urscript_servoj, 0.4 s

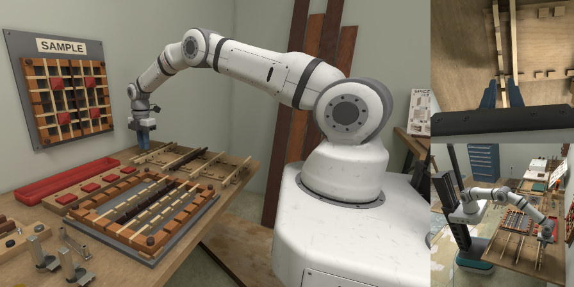R joints 21 67 51 0 62 77, 739 -260 54, 0 0 -100, -99 14 0, 19. Torso joints 530. Base. Camera 163 481 361, 31 -90 -31, -94 -33 1
servoj([0.3660, 1.1693, 0.8843, -0.0008, 1.0900, 1.3478])
rq_move(210)
set_torso([0.530])
set_base([0.000, 0.000, 0.0000])

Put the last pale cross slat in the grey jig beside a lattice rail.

servoj([0.4289, 1.2519, 0.7906, -0.0069, 1.0947, 1.2879])
set_base([0.000, 0.000, 0.0004])
